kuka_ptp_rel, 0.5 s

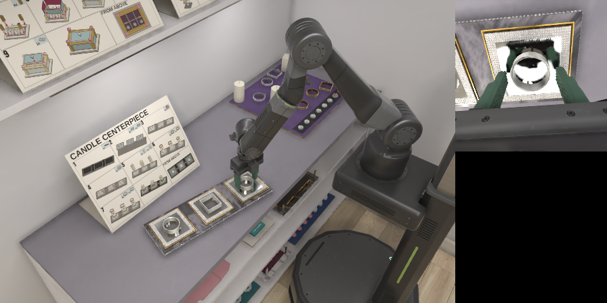R joints -46 54 97 0 30 60, 421 282 49, 0 0 -100, -24 -97 0, 66. Torso joints 537. Base. Camera -157 1075 1107, 47 -56 -68, -77 -64 -1

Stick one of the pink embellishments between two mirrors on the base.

PTP_REL {A1 -0.04, A2 -2.18, A3 0.27, A4 -0.01, A5 1.92, A6 0.06}
